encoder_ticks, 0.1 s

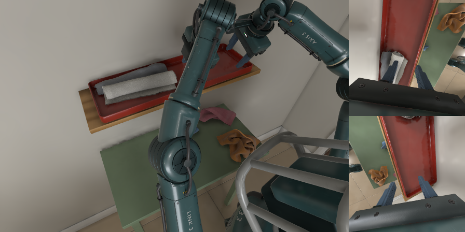R joints 152 19 -116 60 -56 97 -56, 497 -160 470, 44 0 -90, 90 1 44, 59. L joints 142 -4 -98 38 112 -104 -47, 501 6 474, 46 1 -89, -89 0 -46, 46. Torso joints 250. Base. Camera 53 275 836, 60 -29 -75, -44 -90 -1
3772,2270,733,2728,1416,3154,1414,59,3664,2002,935,2476,3328,863,1510,46,250,0,0,2048

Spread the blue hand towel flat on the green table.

3772,2268,733,2727,1417,3154,1415,59,3664,2005,936,2478,3328,863,1511,46,250,0,-21,2048
